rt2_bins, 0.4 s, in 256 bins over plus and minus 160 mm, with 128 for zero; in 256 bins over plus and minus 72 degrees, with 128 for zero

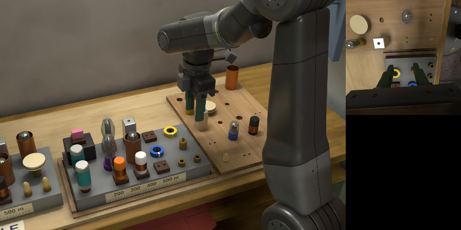R 483 -22 938, 0 0 -100, -100 8 0, 44. Base. Camera -268 468 1575, 70 -40 -59, -49 -87 1

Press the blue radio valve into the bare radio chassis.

0 111 61 111 128 128 93 153 128 128 128
